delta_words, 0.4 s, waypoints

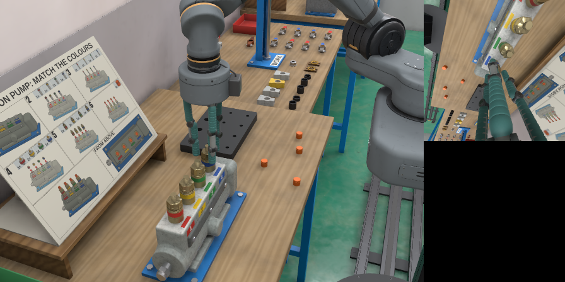R -27 573 817, 0 100 0, -65 0 -76, 37. Base. Camera 1512, -2 56 83, 100 3 0

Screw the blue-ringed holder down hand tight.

R up 1 tipaway 0 close 19
